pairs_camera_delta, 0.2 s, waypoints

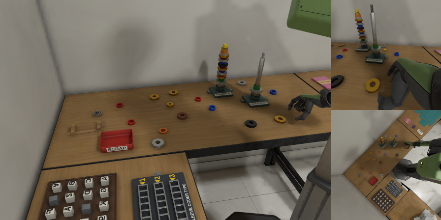R 565 17 1142, -52 72 47, -2 -56 83, 41, tips 15 8 117, 15 85 117, 6 44 74, -10 40 66. Base. Camera 704, -2 -83 -56

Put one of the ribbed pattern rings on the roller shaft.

position x=-23 y=+3 z=+4 rotation rx=+0.4 ry=+1.0 rz=+0.3 grip=+1 thumb thumb_x=+0 thumb_y=+0 thumb_z=+0 middle middle_x=+0 middle_y=+0 middle_z=+1 ring ring_x=+0 ring_y=+0 ring_z=+0 | base forward=+0 left=+0 turn_left=+0.0
